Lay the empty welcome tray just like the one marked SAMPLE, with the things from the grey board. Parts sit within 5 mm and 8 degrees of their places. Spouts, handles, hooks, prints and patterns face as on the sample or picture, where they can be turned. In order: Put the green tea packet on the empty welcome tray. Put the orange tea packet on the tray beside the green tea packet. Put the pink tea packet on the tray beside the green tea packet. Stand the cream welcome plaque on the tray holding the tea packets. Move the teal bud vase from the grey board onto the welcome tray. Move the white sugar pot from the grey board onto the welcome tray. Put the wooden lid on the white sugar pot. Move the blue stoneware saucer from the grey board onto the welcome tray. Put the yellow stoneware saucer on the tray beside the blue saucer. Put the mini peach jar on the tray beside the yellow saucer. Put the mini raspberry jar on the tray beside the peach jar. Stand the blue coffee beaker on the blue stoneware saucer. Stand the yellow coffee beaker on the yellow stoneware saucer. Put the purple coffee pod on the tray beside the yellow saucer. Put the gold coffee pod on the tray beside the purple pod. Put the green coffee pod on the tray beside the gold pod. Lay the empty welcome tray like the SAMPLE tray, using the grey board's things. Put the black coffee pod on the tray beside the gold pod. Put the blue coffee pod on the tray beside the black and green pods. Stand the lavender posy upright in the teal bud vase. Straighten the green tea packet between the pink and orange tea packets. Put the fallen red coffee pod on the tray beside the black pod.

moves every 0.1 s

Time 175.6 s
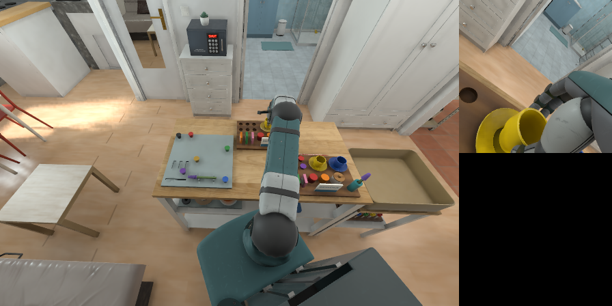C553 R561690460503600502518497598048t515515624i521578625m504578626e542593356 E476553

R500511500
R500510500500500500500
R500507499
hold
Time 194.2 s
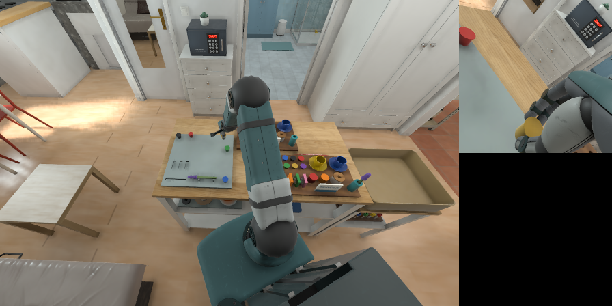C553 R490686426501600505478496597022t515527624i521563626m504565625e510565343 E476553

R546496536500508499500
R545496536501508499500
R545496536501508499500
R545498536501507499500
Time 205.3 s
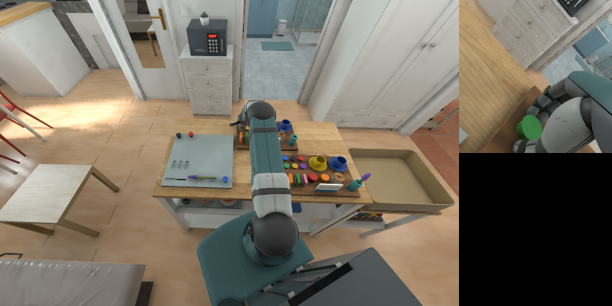C553 R516703456503600504493496600035t515522625i521571626m504572625e522594358 E476553

R500499500
R500491500
R498484500500499500500
R489481498500498500500
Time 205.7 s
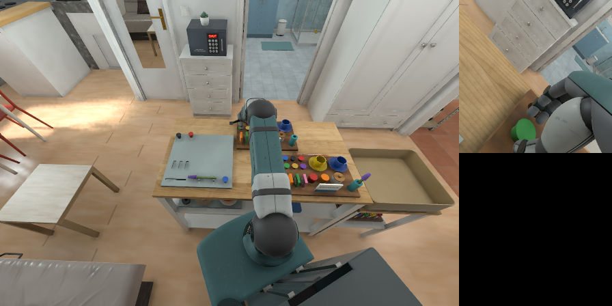C553 R516700456503600504493496600035t515522625i521571626m504572625e522592358 E476553

R476486495500496500500t500498500i500502500m500502500
R460492493500494500500
R448497490500493501500
R441499489500492501500
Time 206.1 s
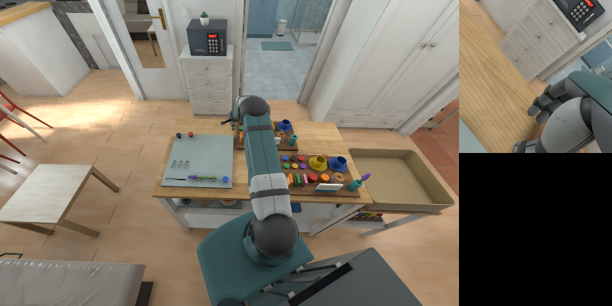C553 R499696453502600505484496599038t515520625i521573626m504574625e516588356 E476553

R440498489500491501500
R440499489500491501500
R439499489499492501500
R439500489499492501500
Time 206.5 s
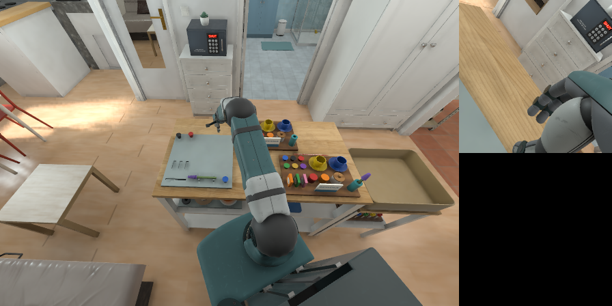C553 R475695449501600504472496596038t515520625i521573626m504574625e505588354 E476553

R439499489500491501500
R439499488500491501500
R440499489500492501500
R442499489500492501500
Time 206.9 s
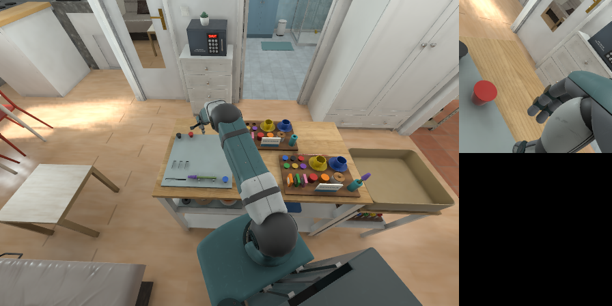C553 R451695444499600504461496592038t515520625i521573626m504574625e494591352 E476553

R446499490500493501500
R457500491499495501500
R470500494500497501500
R485500497
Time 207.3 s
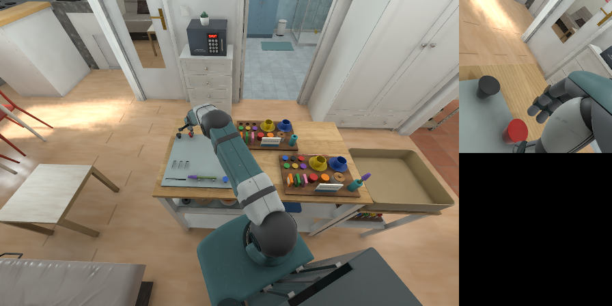C553 R435695441498600503455496589038t515520625i521573626m504574625e487596350 E476553

R494499499500499500500
hold
hold
R500507500
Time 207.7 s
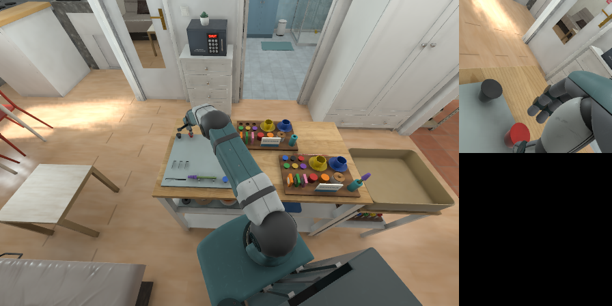C553 R434695441498600503454496589038t515520625i521573626m504574625e486596350 E476553

R500513500
R500517500
R500515500
R500509500
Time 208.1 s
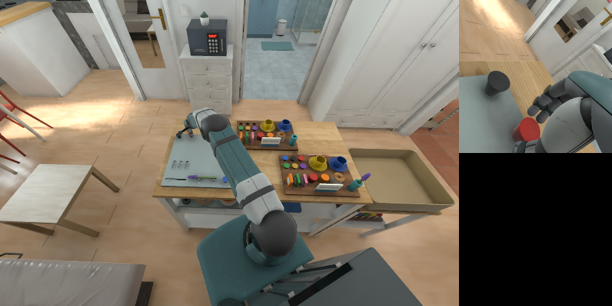C553 R434700441498600503454496589038t515520625i521573626m504574625e486600350 E476553

hold
hold
Rt500506500i500494500m500495500
hold
Rt500506500i500494500m500495500
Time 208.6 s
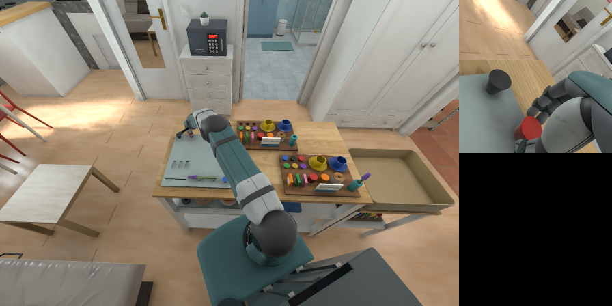C553 R434701441498600503454496589033t515523625i521571626m504571625e486601351 E476553

Rt500505500i500494500m500495500
Rt500505500i500494500m500495500
Rt500505500i500494500m500495500
Rt500501499i500498499m501500500
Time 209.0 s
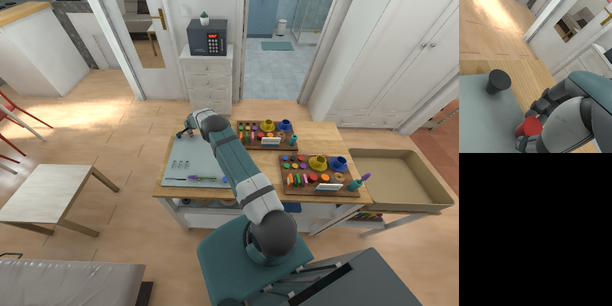C553 R434701441498600503454496589023t515527625i521564626m504565626e486601350 E476553

Rt500505498i500496498m500500499
hold
Rt500506499m500498500
Ri499497500m500498500
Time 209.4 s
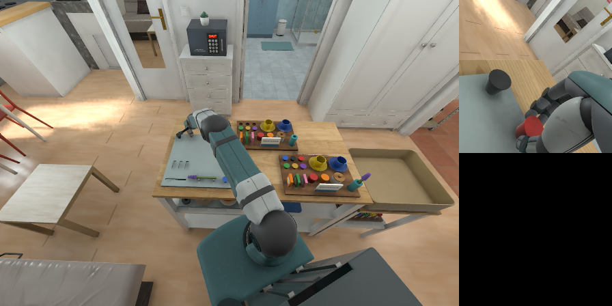C553 R434701441498600503454496589022t515528624i522564625m504566625e486601350 E476553

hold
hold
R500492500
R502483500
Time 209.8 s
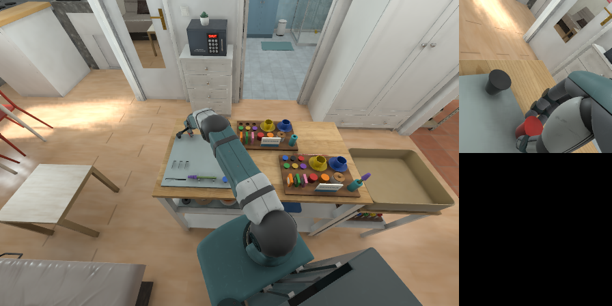C553 R434701441498600503454496589022t515528624i521564626m504566625e486600350 E476553

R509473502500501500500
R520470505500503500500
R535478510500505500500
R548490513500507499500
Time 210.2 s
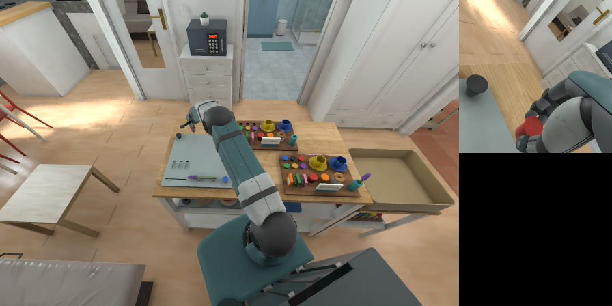C553 R442690444498600504458496590022t515528624i521564626m504566625e490591350 E476553

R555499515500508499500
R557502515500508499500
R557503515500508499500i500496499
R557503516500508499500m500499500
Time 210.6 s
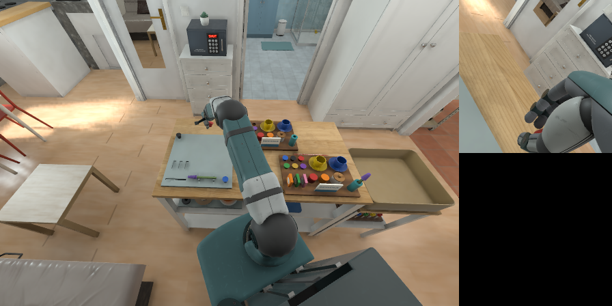C553 R464690449500600504468496595015t515532624i521561625m504564625e499588353 E476553

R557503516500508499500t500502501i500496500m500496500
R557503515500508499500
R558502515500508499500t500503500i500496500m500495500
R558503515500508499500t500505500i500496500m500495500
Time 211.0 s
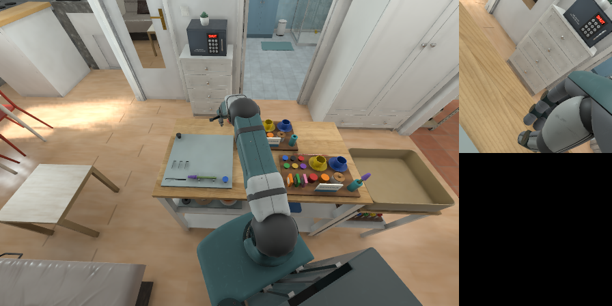C553 R484691455501600504478497597011t515534625i521557625m504561625e509589355 E476553

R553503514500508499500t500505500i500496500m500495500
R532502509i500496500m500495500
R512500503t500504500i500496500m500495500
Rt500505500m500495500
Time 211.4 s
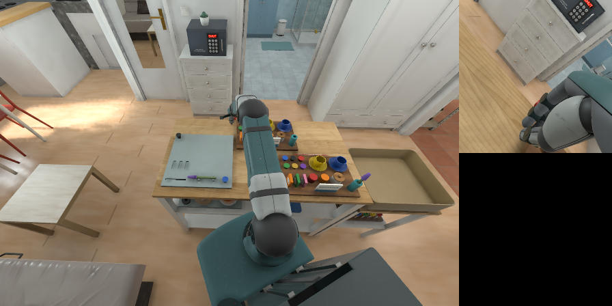C553 R500692459502600503486497599000t515539624i521553625m504555625e515591357 E476553

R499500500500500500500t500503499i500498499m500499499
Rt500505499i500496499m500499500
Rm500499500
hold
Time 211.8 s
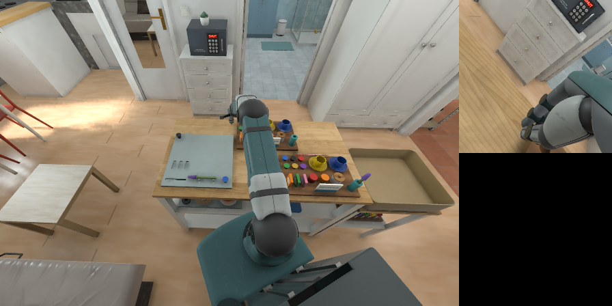C553 R500692459502600503486497599000t515541625i521552626m504552625e515591357 E476553

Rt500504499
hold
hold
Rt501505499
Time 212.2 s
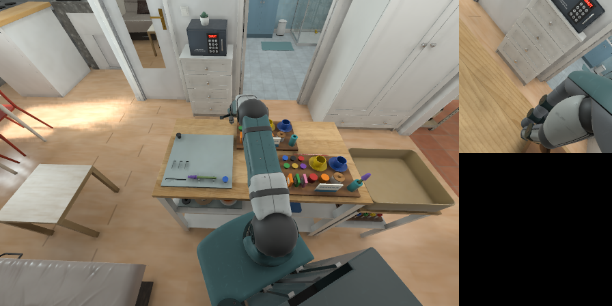C553 R500692459502600503486497599000t515541625i521551626m504551625e515591357 E476553

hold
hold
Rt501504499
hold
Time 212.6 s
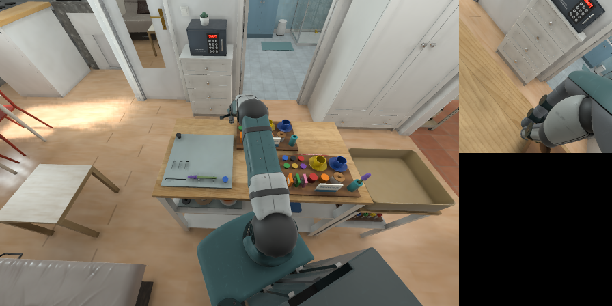C553 R500692459502600503486497599000t515542625i521552626m504551625e515591357 E476553

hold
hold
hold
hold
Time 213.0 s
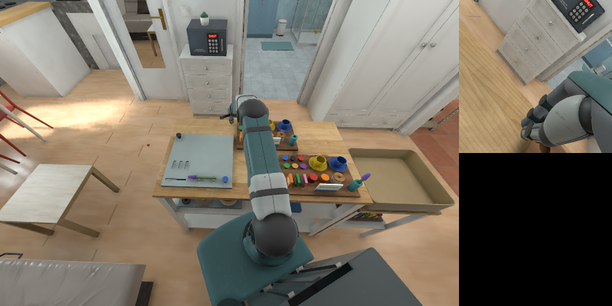C553 R500692459502600503486497599000t515542625i521552626m504551625e515591357 E476553

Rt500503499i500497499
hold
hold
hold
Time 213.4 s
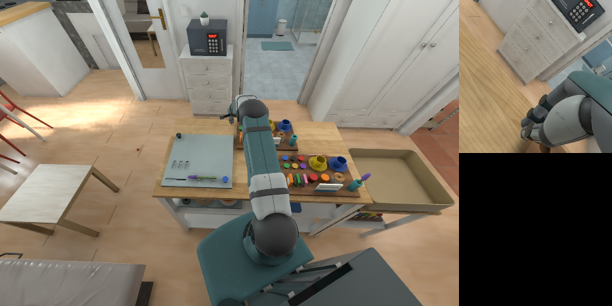C553 R500692459502600503486497599000t515542625i522552626m504551625e515591357 E476553

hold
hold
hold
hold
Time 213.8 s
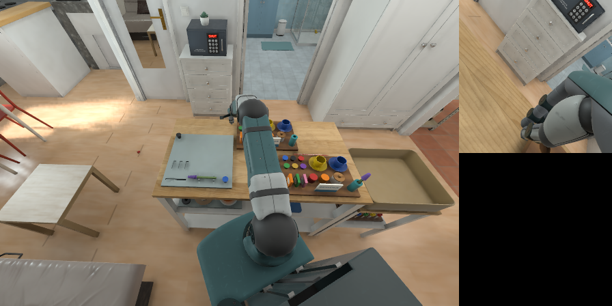C553 R500692459502600503486497599000t515542625i522552626m504551625e515591357 E476553

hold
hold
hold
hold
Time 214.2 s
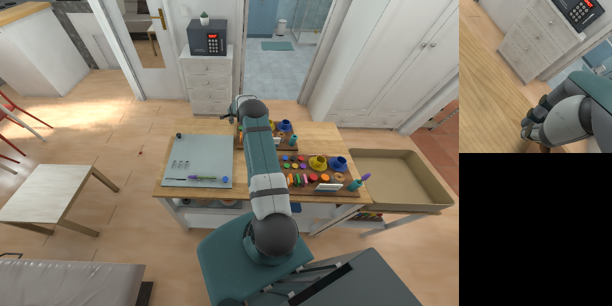C553 R500692459502600503486497599000t515542625i522552626m504551625e515591357 E476553

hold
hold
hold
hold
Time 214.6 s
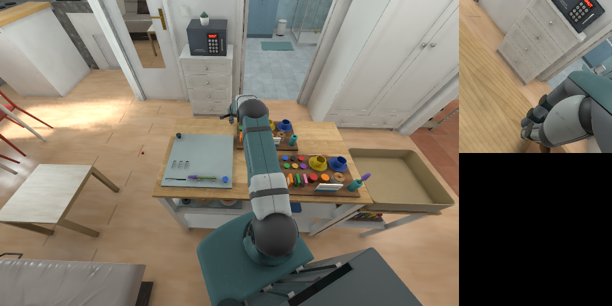C553 R500692459502600503486497599000t515542625i522552626m504551625e515591357 E476553

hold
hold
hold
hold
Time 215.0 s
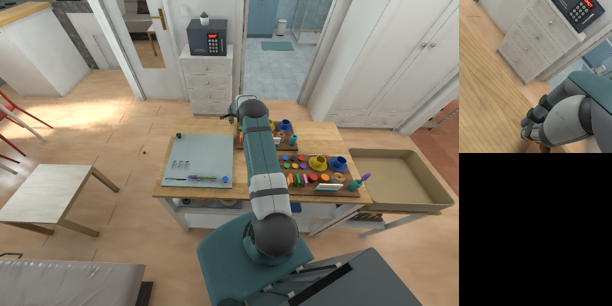C553 R500692459502600503486497599000t515542625i522552626m504551625e515591357 E476553

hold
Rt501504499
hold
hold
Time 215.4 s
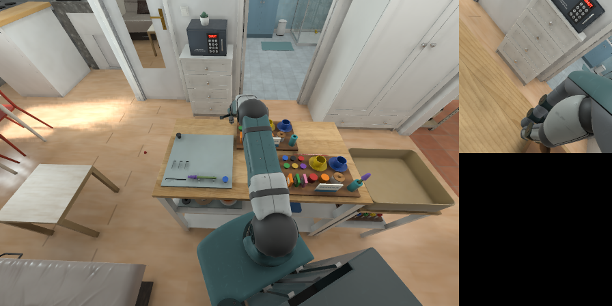C553 R500692459502600503486497599000t515542625i522552626m504551625e515591357 E476553

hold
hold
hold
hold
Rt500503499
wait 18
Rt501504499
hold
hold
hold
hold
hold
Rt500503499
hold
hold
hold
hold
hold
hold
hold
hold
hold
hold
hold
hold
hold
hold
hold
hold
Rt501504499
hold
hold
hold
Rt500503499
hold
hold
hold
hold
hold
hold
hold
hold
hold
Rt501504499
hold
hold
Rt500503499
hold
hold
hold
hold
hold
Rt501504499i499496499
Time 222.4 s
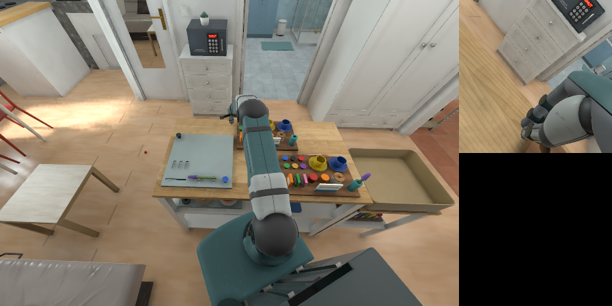C553 R500692459502600503486497599000t515542625i522552626m504551625e515591357 E476553

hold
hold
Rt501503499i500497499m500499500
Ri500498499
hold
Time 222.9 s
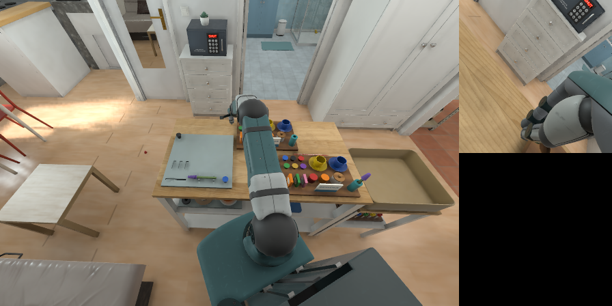C553 R500692459502600503486497599000t514541625i521550626m504551625e515591357 E476553

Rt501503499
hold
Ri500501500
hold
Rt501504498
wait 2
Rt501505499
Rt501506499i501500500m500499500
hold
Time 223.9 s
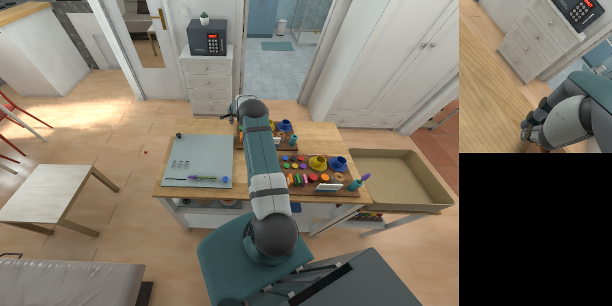C553 R500692459502600503486497599000t514540625i522549625m504550625e515591357 E476553

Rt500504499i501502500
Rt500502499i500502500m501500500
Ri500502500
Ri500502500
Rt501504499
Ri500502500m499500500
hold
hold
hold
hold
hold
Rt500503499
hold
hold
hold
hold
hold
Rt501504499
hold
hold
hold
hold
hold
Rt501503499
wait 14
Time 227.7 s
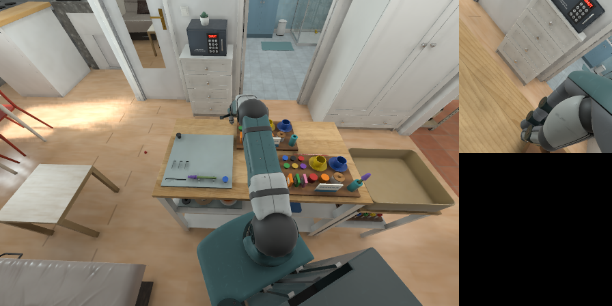C553 R500692459502600503486497599000t514540625i521549625m504550625e515591357 E476553

R493500498500499500500
R483500496500497500500t500500499i501505501m500503500
R468501492500495500500t500490500i502515502m500513501
R456501490500494500500t500481500i502524502m500520501
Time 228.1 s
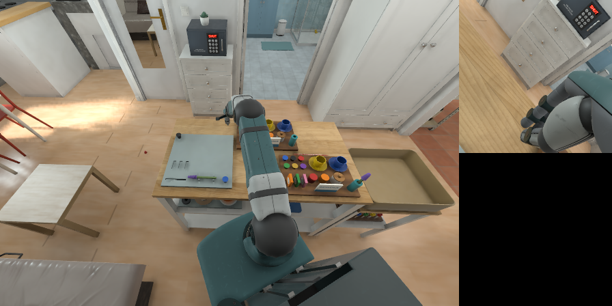C553 R492693457502600503481497598006t514535624i522556627m504557626e512590356 E476553

R448502488500493501500t501480500i500522500m501515499
R444502487500492501500m500512499
R443502486500492501500t501494499i499506498
R443501486500491500500t500499500i499502499
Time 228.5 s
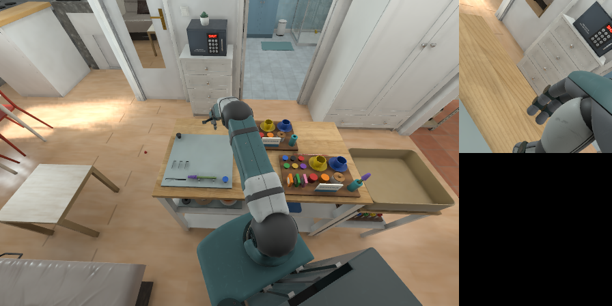C553 R470693452501600504470497595039t515519624i522574626m504572625e503591354 E476553

R443501486500491500500i499500499m500502500
R443501487500492501500
R443502486500492501500t500501500
R442502486500492501500i500499500
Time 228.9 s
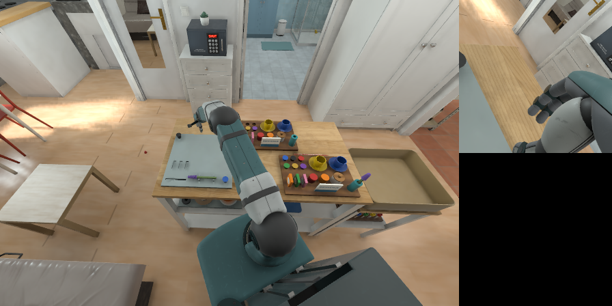C553 R447694447500600504459497591039t515519624i521574625m504573625e493594352 E476553

R443502486500492501500
R443502486500493501500
R446501487500493501500
R450501488500493501500
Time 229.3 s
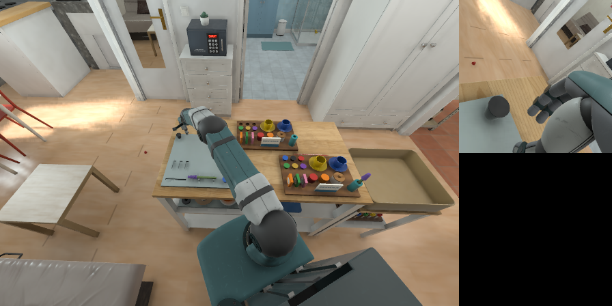C553 R425695442499600503450497586039t515520624i521573625m504573625e483601349 E476553

R461501490500495501500
R473501493500497501500
R487500497
R495500499500499500500
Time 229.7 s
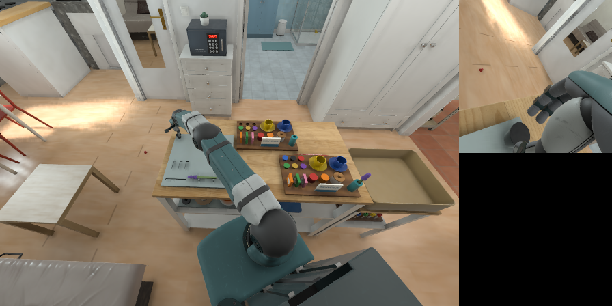C553 R415695439498600503447496584039t515520624i521573625m504573625e479607347 E476553

hold
hold
R500507499
R501513499
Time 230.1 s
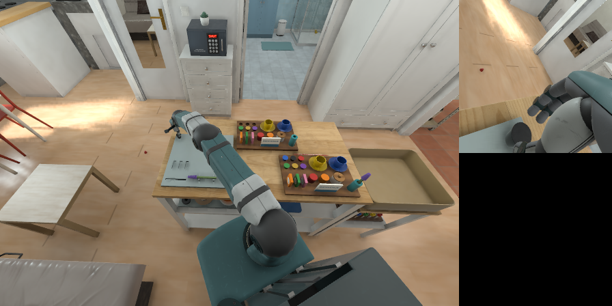C553 R415697439498600503446496584039t515520624i521573625m504573625e478608348 E476553

R501517499
R501514500
R500509500
R500503500
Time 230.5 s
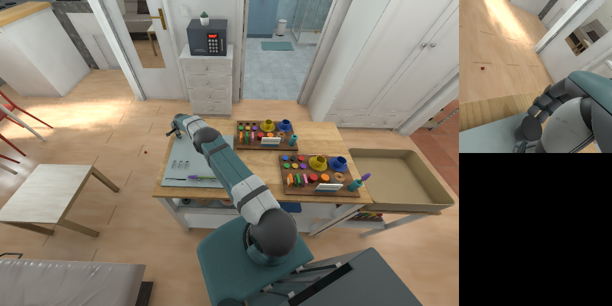C553 R415701439498600503446496584039t515520624i521573625m504573625e478613348 E476553

hold
Rt500505500i500496500m500495500
hold
Ri500495500m500495500
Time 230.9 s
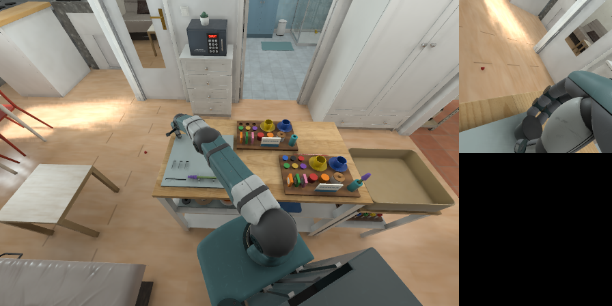C553 R415701439498600503446496584031t515524624i521570625m504569625e478613348 E476553

Rt500504500i500495500m500495500
Rt500504500m500495500
Ri500495500m500495500
Rt500501500i500495500m500495500
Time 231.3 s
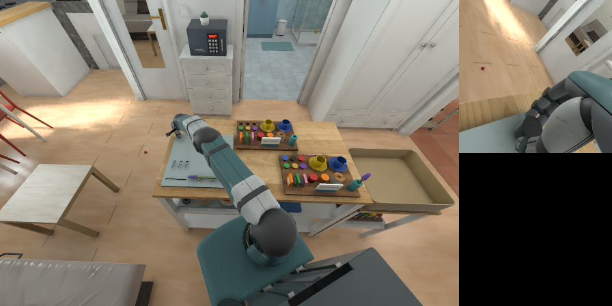C553 R415701439498600503446496584024t515526624i521566625m504565625e478613348 E476553

Rt500501500i500499500m500499500
Rt501505499i500499499
hold
Rt501507499i500498499m500498499
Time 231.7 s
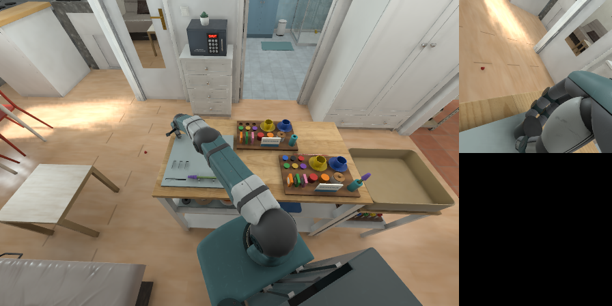C553 R415701439498600503446496584023t515527624i521565625m504565626e478613348 E476553

Rt500505499i500497500
Rm500497499
R500499500
R501492500
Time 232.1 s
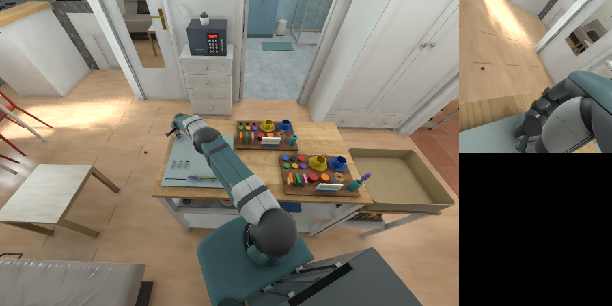C553 R415701439498600503446496584022t515527624i521565626m504564626e478613348 E476553

R504485501500501500500
R516484505500502500500
R530490508500504500500
R545495513500506500500
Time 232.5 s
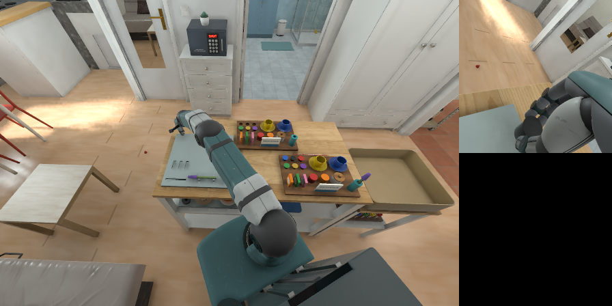C553 R424696441498600503450496586022t515527624i521565626m504564626e481605348 E476553

R554497515500508500500
R558498516500508500500
R559499516500508500500
R560499517500508499500
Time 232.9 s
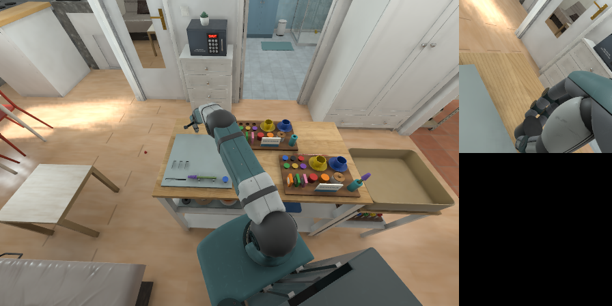C553 R446695447499600504460496592022t515527624i521565626m504564626e490597352 E476553

R559499517500509499500
R559498517501509500500
R560499516500509500500
R560499516500509499500
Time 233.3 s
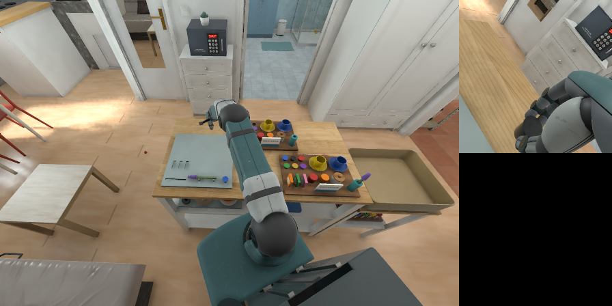C553 R470695454500600504472496596022t515527624i521565626m504564626e500594355 E476553

R560499517500508499500
R560499516500508499500
R560499516500509499500
R560499516501509500500
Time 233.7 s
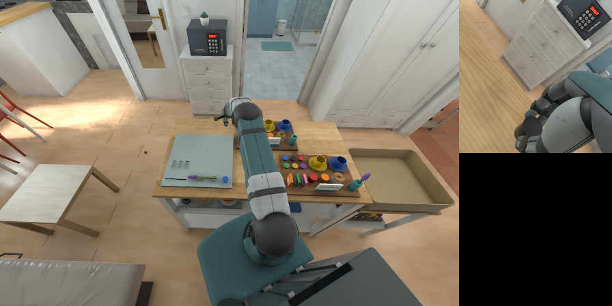C553 R494695460501600504484496599022t515527624i521565626m504564626e511594357 E476553

R560499516501509499500
R560499516500508499500
R559499516500508499500
R554500515500508500500
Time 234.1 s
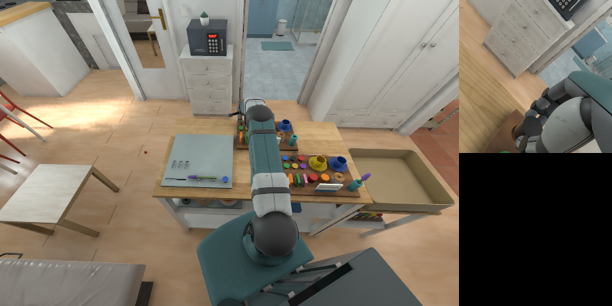C553 R517694467502600505495496600022t515527624i521565626m504564626e521598359 E476553

R546503512500507500500
R530509507
R515514503
R504511501
